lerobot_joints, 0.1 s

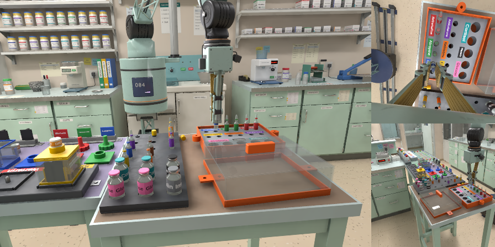R joints -23 53 100 0 27 -66, 766 316 87, 0 0 -100, 100 -1 0, 15. Torso joints 264. Base. Camera 1572 137 306, -96 8 -29, 9 100 -3
{"j1.pos": -23.3, "j2.pos": 53.3, "j3.pos": 99.6, "j4.pos": -0.3, "j5.pos": 27.2, "j6.pos": -65.9, "grip.pos": 8, "t1.pos": 263.8, "forward.pos": 0.0, "left.pos": 0.0, "turn_left.pos": 0.0}

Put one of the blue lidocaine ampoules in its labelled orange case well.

{"j1.pos": -23.3, "j2.pos": 53.7, "j3.pos": 99.5, "j4.pos": -0.3, "j5.pos": 27.0, "j6.pos": -65.8, "grip.pos": 6, "t1.pos": 263.8, "forward.pos": 0.0, "left.pos": -0.2, "turn_left.pos": 0.0}
